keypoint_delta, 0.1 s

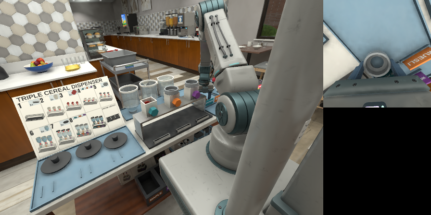R 241 473 867, -1 100 1, 100 1 4, 72. Base. Camera 502, -4 50 86, 100 7 0

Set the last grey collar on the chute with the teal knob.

R500474500508500500492500500 B500500500
